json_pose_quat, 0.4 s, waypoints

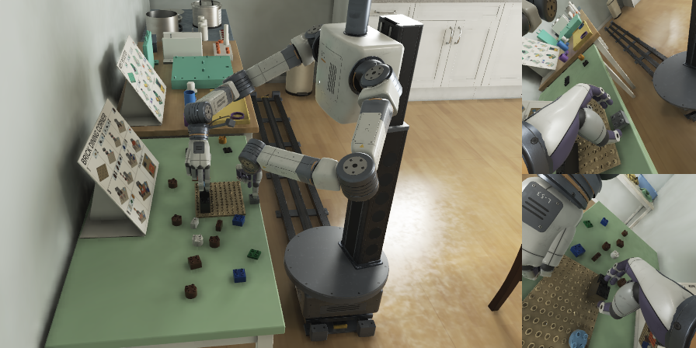R 583 111 88, 0 0 -100, 23 97 0, 42, tips 15 18 124, 23 75 126, 6 75 125, -10 40 61, -21 39 56. L 426 132 45, 0 0 -100, 17 99 0, 53, tips 15 -13 124, 23 -81 125, 6 -81 125, -10 -40 66, -21 -39 59. Base. Camera 808 1355 918, -27 -80 -53, -95 30 3
{"right": {"position": [0.583, 0.111, 0.088], "rotation": [0.001, -0.117, -0.993, 0.000], "gripper": 0.042, "thumb": [0.015, 0.018, 0.124], "index": [0.023, 0.075, 0.126], "middle": [0.006, 0.075, 0.125], "ring": [-0.010, 0.040, 0.061], "little": [-0.021, 0.039, 0.056]}, "left": {"position": [0.426, 0.132, 0.045], "rotation": [0.000, -0.083, -0.997, -0.001], "gripper": 0.053, "thumb": [0.015, -0.013, 0.124], "index": [0.023, -0.081, 0.125], "middle": [0.006, -0.081, 0.125], "ring": [-0.010, -0.040, 0.066], "little": [-0.021, -0.039, 0.059]}, "base": [0.000, 0.000, 0.000]}

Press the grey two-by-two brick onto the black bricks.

{"right": {"position": [0.555, 0.033, 0.107], "rotation": [-0.001, -0.270, -0.963, 0.000], "gripper": 0.041, "ring": [-0.010, 0.040, 0.065], "little": [-0.021, 0.039, 0.057]}, "left": {"position": [0.426, 0.132, 0.046], "ring": [-0.010, -0.040, 0.065]}}
